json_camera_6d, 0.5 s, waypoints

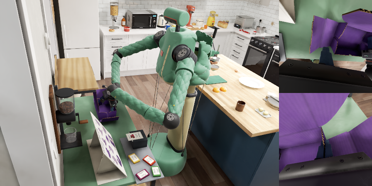R -384 79 2063, -78 63 6, -34 -50 80, 2. L -225 134 1786, -11 74 66, -32 -66 68, 0. Base. Camera 1194, 6 -86 -51
{"right": {"position": [-0.384, 0.079, 2.063], "rotation": [-0.530, -0.602, -0.598, -0.339, -0.496, 0.799], "gripper": 0.002}, "left": {"position": [-0.225, 0.134, 1.786], "rotation": [-0.941, 0.140, -0.307, -0.320, -0.659, 0.681], "gripper": 0.000}, "base": [0.000, 0.000, 0.000]}

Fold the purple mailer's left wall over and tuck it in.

{"right": {"position": [-0.383, 0.085, 2.066], "rotation": [-0.505, -0.622, -0.598, -0.331, -0.500, 0.800], "gripper": 0.000}, "left": {"position": [-0.215, 0.221, 1.731], "rotation": [-0.940, 0.113, -0.322, -0.241, -0.887, 0.393], "gripper": 0.000}, "base": [0.000, 0.000, -0.001]}
